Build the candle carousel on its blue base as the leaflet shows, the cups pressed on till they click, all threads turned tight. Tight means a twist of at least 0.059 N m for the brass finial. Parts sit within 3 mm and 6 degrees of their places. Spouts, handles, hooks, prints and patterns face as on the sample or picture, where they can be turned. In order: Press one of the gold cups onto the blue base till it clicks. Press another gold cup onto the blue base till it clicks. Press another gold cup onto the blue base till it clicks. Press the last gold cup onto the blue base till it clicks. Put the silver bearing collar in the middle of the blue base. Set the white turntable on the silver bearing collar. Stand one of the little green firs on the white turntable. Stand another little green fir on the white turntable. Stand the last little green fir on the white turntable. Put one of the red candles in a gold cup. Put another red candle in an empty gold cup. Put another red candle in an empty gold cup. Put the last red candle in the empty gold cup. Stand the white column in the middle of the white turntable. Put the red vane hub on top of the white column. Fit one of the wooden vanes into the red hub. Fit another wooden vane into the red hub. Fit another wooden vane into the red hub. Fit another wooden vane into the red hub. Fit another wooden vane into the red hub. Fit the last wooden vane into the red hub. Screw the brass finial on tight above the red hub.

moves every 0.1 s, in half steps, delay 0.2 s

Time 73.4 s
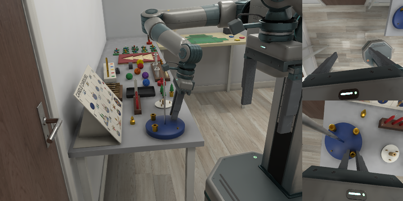C525 R517626482476597498493500600023e500541559 L561571379500600500478500598128e631528340

R500508502
R500496504
R502494504
hold
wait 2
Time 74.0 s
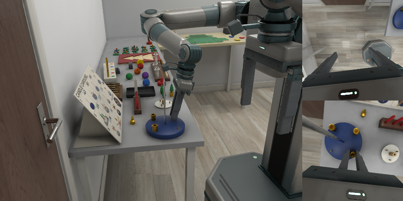C525 R517626482476597498493500600023e500541559 L560572379500600500478500598128e631528340

hold
hold
R502494502500500500512
hold
hold
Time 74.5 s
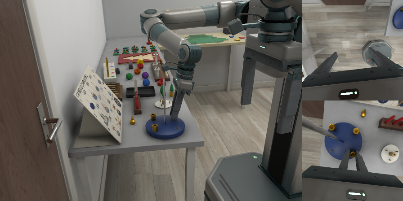C525 R517626482477597498492500600023e500541559 L560571379500600500478500598128e632528340

hold
hold
hold
hold
R500478502
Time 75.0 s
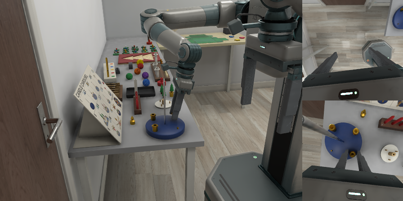C525 R517625482477597498492500600035e500540559 L560571379500600500478500598128e632528340

R500458504
R501430514500500498500
R505418530500500492503
R505430566501500488500e502450574
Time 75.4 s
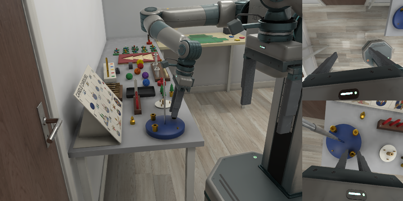C525 R517621482477597498492500600035e500538559 L560571379500600500478500598128e632528340

R507458602501502486500e505468610
R506486630501502488500e511488638
R507502640501500488500e519502649
R507510642501500488500
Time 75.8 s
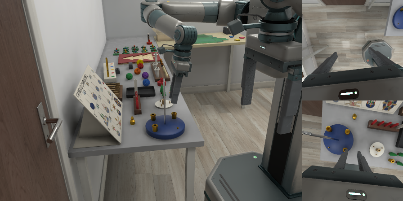C525 R518611494483598498493500600038e500530570 L561571379500600500478500598128e632529340

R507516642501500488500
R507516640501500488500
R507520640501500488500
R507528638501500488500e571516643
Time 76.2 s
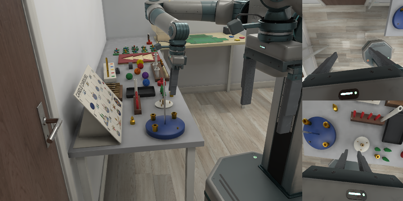C525 R519613518489599498493501600038e505531596 L560571379500600500478500598128e632528340

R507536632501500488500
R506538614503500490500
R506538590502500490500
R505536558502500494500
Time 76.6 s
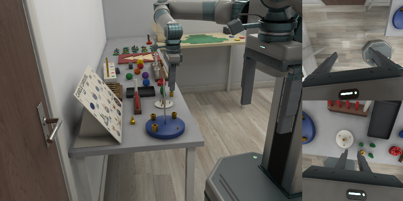C525 R520618541497600499493501600038e517534622 L561571379500600500478500598128e632528340

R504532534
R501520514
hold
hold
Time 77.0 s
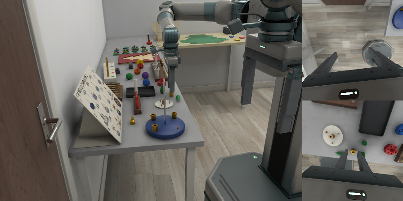C525 R521624550500600499493501600038e525538633 L560571379500600500478500598128e632528340

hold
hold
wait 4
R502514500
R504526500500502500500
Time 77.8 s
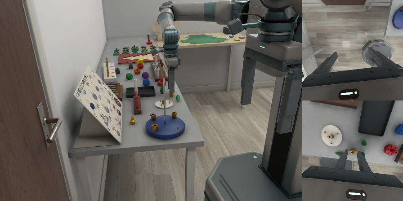C525 R521625551500600500493500600038e525539634 L560571379500600500478500598128e632528340

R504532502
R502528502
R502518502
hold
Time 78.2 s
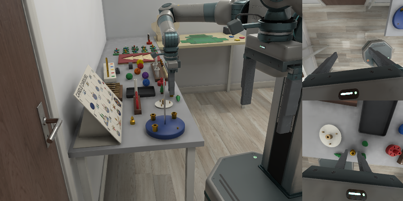C525 R521629550500600500493500600038e525541633 L560571379500600500478500598128e632528340

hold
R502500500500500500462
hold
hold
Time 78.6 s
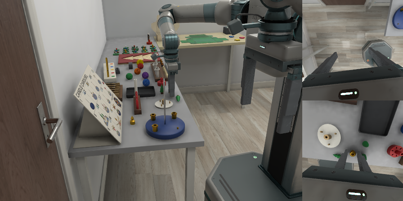C525 R521631550500600500494500600038e525542633 L560571379500600500478500598128e632528340

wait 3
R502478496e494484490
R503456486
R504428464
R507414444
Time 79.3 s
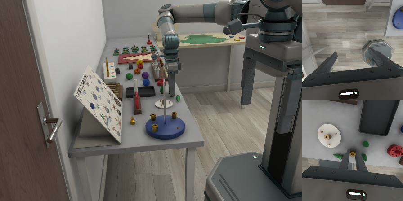C525 R521630550500600500494500600022e525542632 L560571379500600500478500598128e632528340

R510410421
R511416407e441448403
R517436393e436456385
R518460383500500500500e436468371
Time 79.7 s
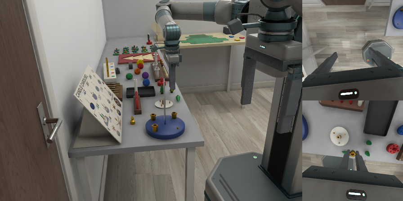C525 R522617542500600500494500600022e519535625 L561571379500600500478500598128e632528340

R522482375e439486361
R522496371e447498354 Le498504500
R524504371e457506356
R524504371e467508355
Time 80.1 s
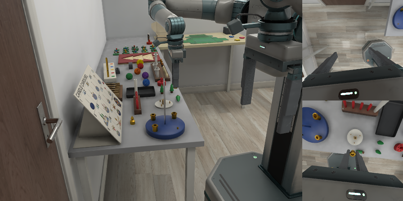C525 R524609522500600501494499600022e508528604 L560571379500600500478500598128e632528340

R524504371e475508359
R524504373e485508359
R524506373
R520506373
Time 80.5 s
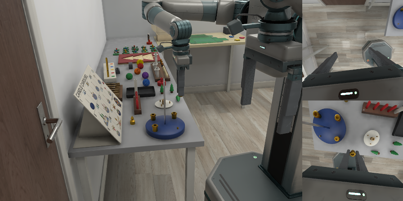C525 R528609500500600501494499600022e501529579 L560571379500600500478500598128e632528340

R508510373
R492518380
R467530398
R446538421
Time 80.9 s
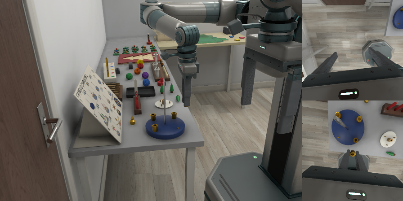C525 R530611478500600501494499600022e500531556 L561571379500600500478500598128e632528340

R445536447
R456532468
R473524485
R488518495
